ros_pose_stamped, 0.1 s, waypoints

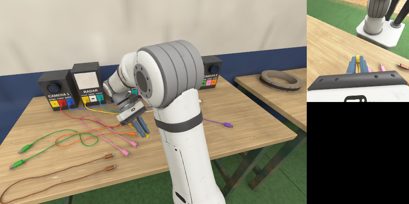R 397 88 68, -56 -43 -71, -61 79 0, 12. Base. Head -12 38. Camera 9 133 530, 77 -16 -61, -20 -98 0
pose: {position: {x: 0.3971, y: 0.0882, z: 0.0682}, orientation: {x: 0.299, y: -0.875, z: 0.122, w: 0.361}}
gripper: {position: 0.0117}
base: {forward: 0.0000, left: 0.0000, turn_left: 0.000}
head: {pan: -0.202, tilt: 0.659}

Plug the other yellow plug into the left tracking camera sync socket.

pose: {position: {x: 0.4164, y: 0.1232, z: 0.0891}, orientation: {x: 0.361, y: -0.851, z: 0.148, w: 0.352}}
gripper: {position: 0.0000}
base: {forward: -0.0001, left: 0.0000, turn_left: -0.001}
head: {pan: -0.187, tilt: 0.665}
